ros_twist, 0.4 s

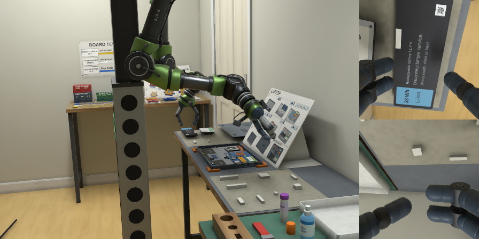R 350 -379 971, 49 -29 -82, 16 96 -24, 13, tips 0 -16 129, 12 15 131, -12 15 130. L 209 427 871, 1 0 -100, -100 -1 -1, 54, tips 0 36 145, 12 -35 146, -12 -35 146. Base. Camera -183 -1628 1327, 16 97 -20, 98 -17 -4

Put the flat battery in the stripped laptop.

right_twist: {linear: {x: 0.002, y: 0.001, z: -0.001}, angular: {x: 0.00, y: 0.00, z: 0.00}}
right_gripper: {position: 0.013}
right_thumb: {thumb_x: 0.000, thumb_y: 0.000, thumb_z: 0.000}
right_index: {index_x: 0.000, index_y: 0.000, index_z: 0.000}
right_middle: {middle_x: 0.000, middle_y: 0.000, middle_z: 0.000}
left_twist: {linear: {x: 0.003, y: 0.001, z: -0.021}, angular: {x: 0.00, y: 0.00, z: -0.02}}
left_gripper: {position: 0.053}
left_thumb: {thumb_x: 0.000, thumb_y: 0.000, thumb_z: 0.000}
left_index: {index_x: 0.000, index_y: 0.000, index_z: 0.000}
left_middle: {middle_x: 0.000, middle_y: 0.000, middle_z: 0.000}
cmd_vel: {linear: {x: 0.000, y: 0.000}, angular: {z: 0.000}}
